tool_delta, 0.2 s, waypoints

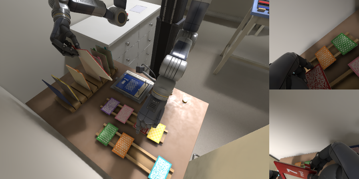R -216 294 410, 75 46 -48, -61 20 -77, 0, tips 15 39 124, 23 54 125, 6 54 125, -10 42 56, -22 42 51. L 45 479 210, 0 100 0, 56 0 83, 58, tips 15 3 125, 15 -96 127, 6 -43 69, -10 -41 61, -22 -40 55. Base. Camera 571, 1 79 61, 100 -1 0

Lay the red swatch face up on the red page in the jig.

R485451515498521533500t502518493i498489496m500491495r500500500l500500500 L501501500500500500485t500497500i500500500m500500501r500501500l500501500 B500500500
